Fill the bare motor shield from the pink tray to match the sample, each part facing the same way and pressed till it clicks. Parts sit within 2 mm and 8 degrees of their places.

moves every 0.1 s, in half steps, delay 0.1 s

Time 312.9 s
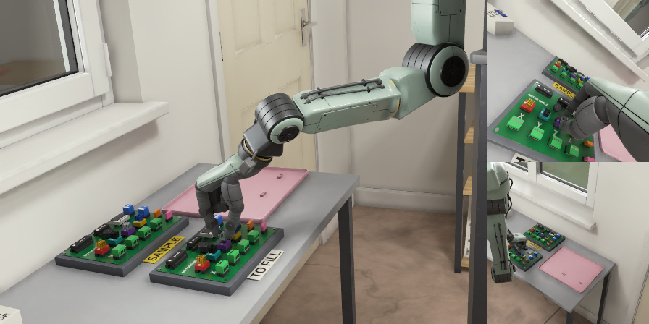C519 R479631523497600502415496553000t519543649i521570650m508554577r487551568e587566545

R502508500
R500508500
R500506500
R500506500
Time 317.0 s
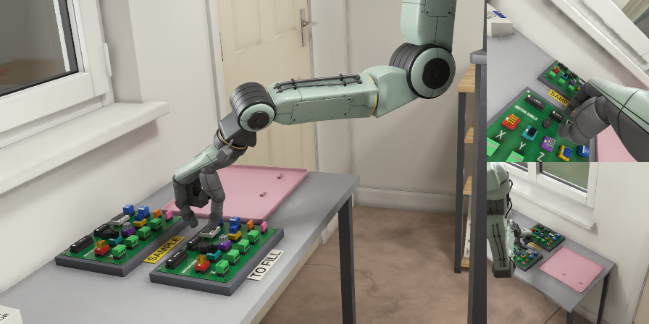C519 R466629528500600501411500545010t520535648i521575650m508552589r487548580e577565542

R480510493t499503500i500496500
Rt500504500i501496500
R498500500t500504500i500496500
Rt500504500i500496500
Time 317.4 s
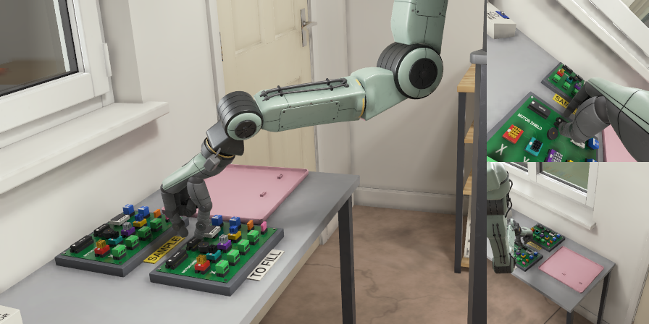C519 R463632527501600500410501544003t519539648i522570650m508552589r487548580e574565541

Rt500504500i500496500
Rt500504500i501495500
Rt500504500i501495500
Rt500504500
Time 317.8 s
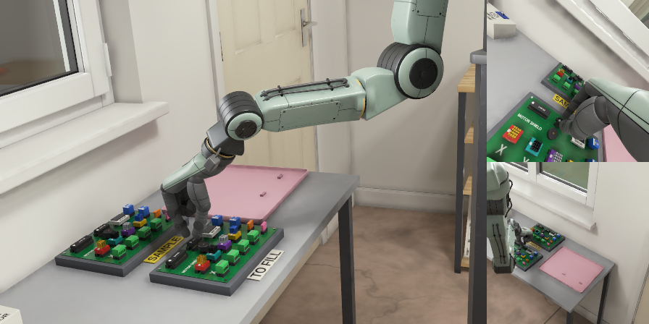C519 R463632527500600500410500544000t520544648i522565650m508552589r487548580e574565541

Rt500504500
Rt500504500
R500506500t500503500i500499500
R500512500t501509497i502489497m500500499r500500499
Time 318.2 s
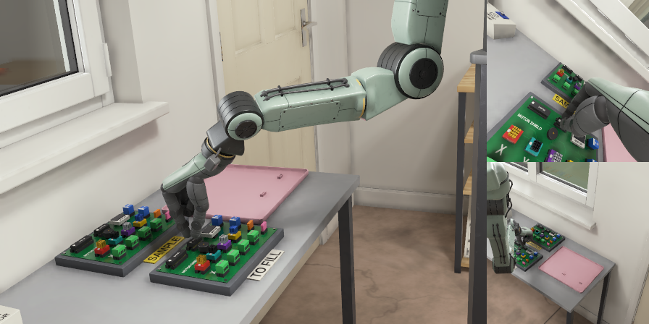C519 R463632527500600500410500544000t520547649i522564651m508552589r487548580e574565541

R500510500t502522491i504475490m500500496r500500497
R500508500t504535483i507463481r500500496
R502508500t505536482i507464480m500500496r500500496
R502508500t503524491i503478490m500500496r500500497
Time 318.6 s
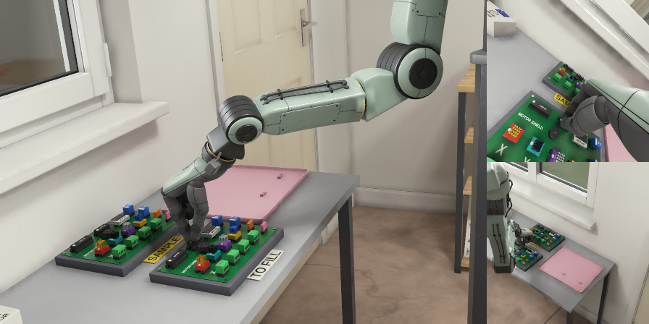C519 R463634527500600500410500544000t518549648i523560650m508552586r487548576e574564541

R502510500t504524490i504477489m500500496r500500497
R504510502t505534484i506467482m500500496r500500497
R504514502t507538480i507462478m500500496r500501497
R504516502r500501497
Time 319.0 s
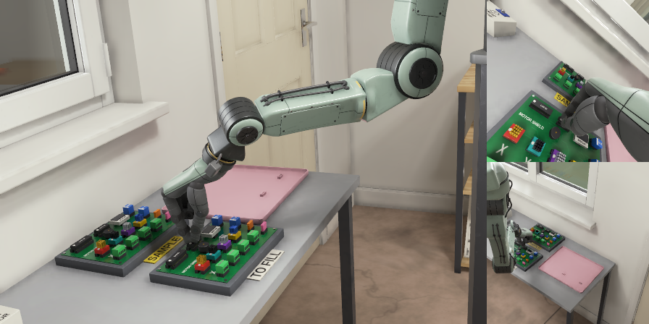C519 R463634527500600500410500544000t518550648i523561650m508552581r487548572e573564541

R504520502t507538481m500501497r500501497
R504522502
Rm500501498r500501498
Rr500502499
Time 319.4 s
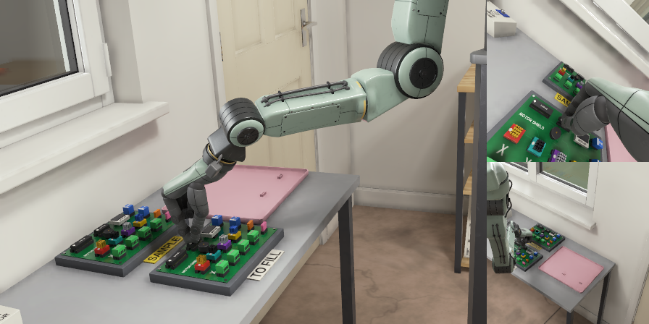C519 R463634527499600500410500544000t517550648i523560650m508553577r487550569e573564541

Rr500502499
hold
R504518502
R504504502
R502488502t507537481i507463479
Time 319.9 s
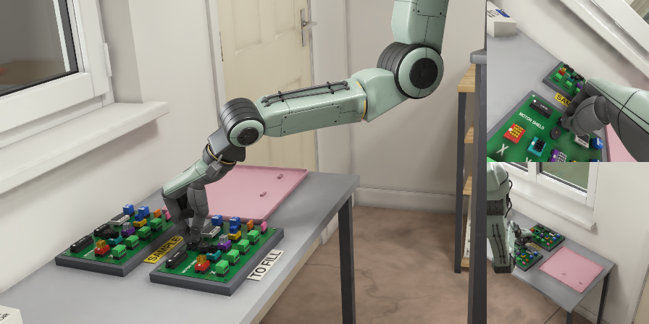C519 R463634527500600500410500544000t517550648i523561650m508554576r487552568e574565541

R500484504t505522489i504477488m500500503r500499502
R500484506t503494499i499504498m500498508r500499506
R501484512t502476501i496523501m500500509r500496509
R501480518t501474502i496526501m500500507r500497508
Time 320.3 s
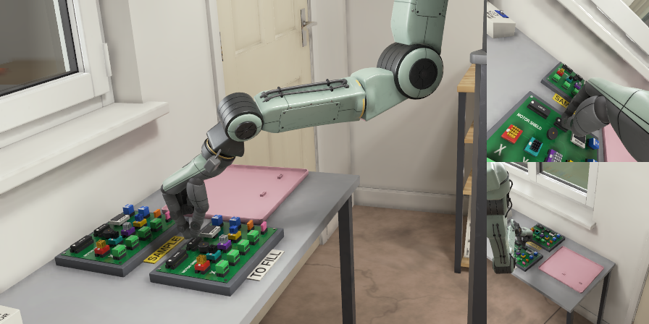C519 R463631528500600500410500544000t518548647i523563649m508552582r487550572e574565542

R499476522t500480502m499500506r500499506
R499472524t500492500i499509499
R501470524
R503472526m500500501
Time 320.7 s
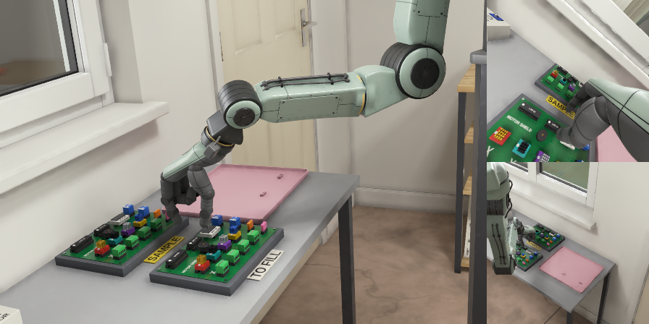C519 R463626533500600500410500544026t519525649i520587650m508552589r487549579e576565543

R503472524
R501472524
R499472524502500500500
R499474524
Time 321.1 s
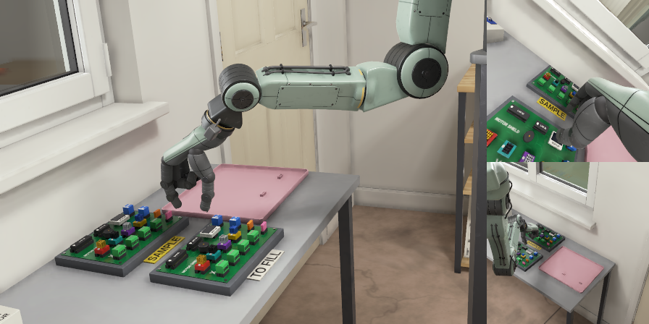C519 R463619538500600500410500544027t519524649i519588650m508552590r487549579e577565544

R501476524
R501480522
R501488518
R499494514
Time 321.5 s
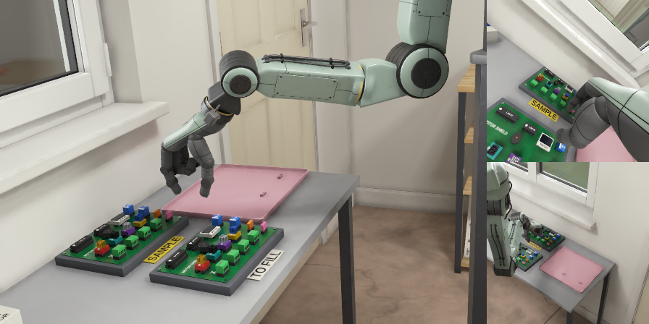C519 R463615543500600500410500544027t519524649i519588650m508552590r487549579e577565544

hold
R500498502
hold
hold
